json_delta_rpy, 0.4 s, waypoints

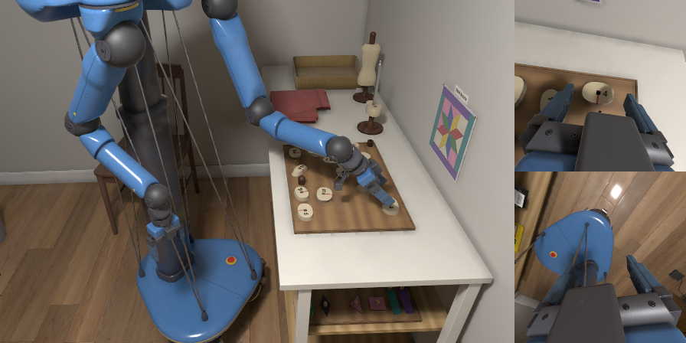R 92 -216 692, 0 0 -100, -27 -96 0, 94. L 684 171 875, 63 33 -71, 46 -89 -1, 94. Base. Camera 835 -899 1683, -40 71 -58, 88 48 -3

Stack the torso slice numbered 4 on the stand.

{"right": {"position": {"x": 0.0, "y": 0.2, "z": 0.1}}, "left": {"position": {"x": 13.1, "y": 7.5, "z": -15.2}, "rotation": {"roll": -0.1, "pitch": 0.0, "yaw": 0.4}}, "base": {"forward": 0.0, "left": 0.1, "turn_left": 0.0}}
